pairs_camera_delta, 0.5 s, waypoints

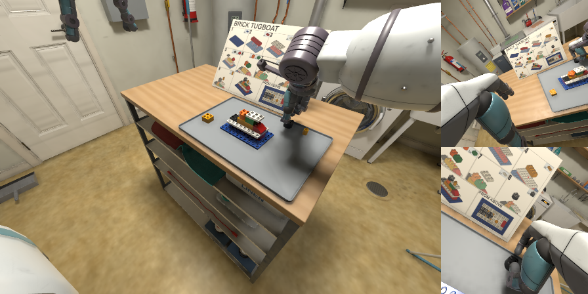R 242 -98 579, 0 73 69, 70 -49 52, 9, tips 24 37 134, 26 79 135, 9 54 93. L -267 -274 382, 0 73 69, -48 60 -64, 119, tips 21 14 152, 30 -130 154, 6 -130 154. Camera 362, 0 -73 -69

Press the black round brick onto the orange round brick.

R: position x=+1 y=+4 z=+4 rotation rx=+0.1 ry=+0.0 rz=+0.0 grip=+1 thumb thumb_x=+0 thumb_y=-1 thumb_z=+0 index index_x=+0 index_y=+0 index_z=+0 middle middle_x=+0 middle_y=+0 middle_z=-1 | L: position x=+1 y=+0 z=+0
